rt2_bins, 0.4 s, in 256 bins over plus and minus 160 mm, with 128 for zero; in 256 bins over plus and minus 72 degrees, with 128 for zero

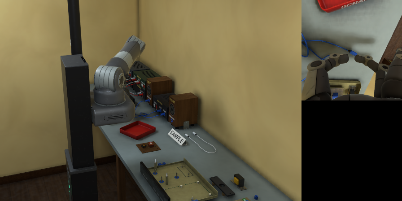R 260 634 862, -7 -1 -100, -98 -17 7, 15, tips 0 -20 158, 30 125 157, 0 18 161, -30 122 159. Base. Camera -291 -1683 1860, 29 89 -36, 95 -31 0

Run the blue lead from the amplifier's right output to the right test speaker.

0 128 130 132 128 128 62 230 128 128 128 128 128 128 128 128 128 128 128 128 128 128 128
